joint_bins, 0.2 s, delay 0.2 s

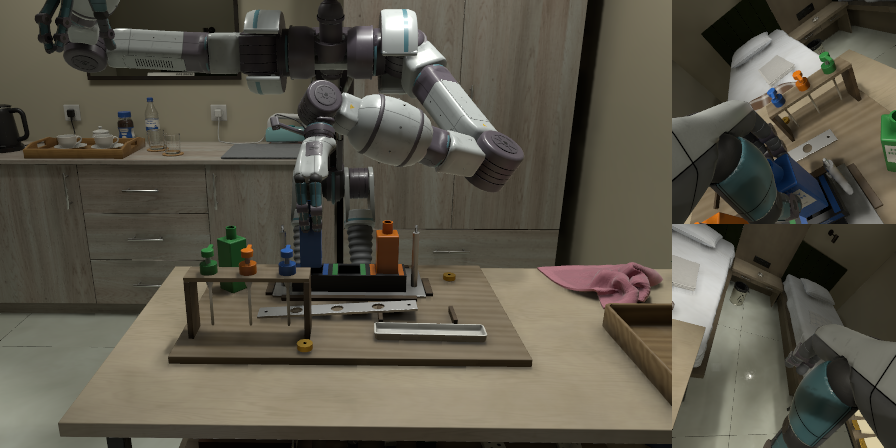R joints 110 88 -52 121 -102 100 -128, 531 -510 522, 0 0 -100, 91 -42 0, 119, tips 21 -14 152, 30 130 154, 6 130 155. L joints 78 26 -64 118 27 -102 70, 652 -31 172, 1 1 -100, -100 -2 -1, 39, tips 22 -27 153, 30 -86 155, 5 -87 154. Torso joints 483. Base. Camera 1794 46 535, -95 -2 -31, -2 100 0

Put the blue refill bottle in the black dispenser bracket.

128 128 128 128 128 128 128 255 128 128 128 128 128 128 128 128 128 128 128 128 128 129 128 128 53 128 128 128 128 128 128 128 128 128 128 128 128 128
